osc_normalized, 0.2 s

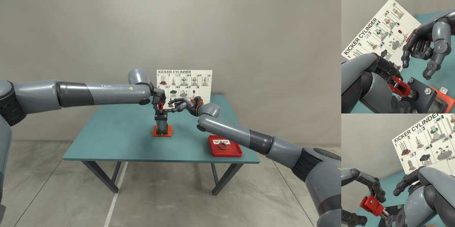R 663 -2 208, 1 94 -34, 100 -4 -8, 25, tips 17 18 124, 26 75 125, 6 44 74, -13 40 66. L 659 63 223, 0 0 -100, -90 44 0, 37, tips 17 -20 123, 26 -75 125, 6 -72 124, -15 -73 121. Base. Head 0 42. Camera 134 -1 639, 74 0 -67, 0 -100 0

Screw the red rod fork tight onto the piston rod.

[0.001, -0.148, 0.077, 0.000, 0.000, 0.000, 0.49, 0.000, 0.000, 0.000, 0.001, -0.006, -0.001, 0.000, 0.000, 0.000, 0.001, -0.002, 0.007, 0.000, 0.047, -0.007, 0.001, 0.001, 0.328, 0.25, 0.000, 0.000, 0.000, 0.000, 0.000, 0.000, 0.000, 0.000, 0.000, 0.000, 0.000, 0.000, 0.000, 0.000, 0.000, 0.000, 0.000]
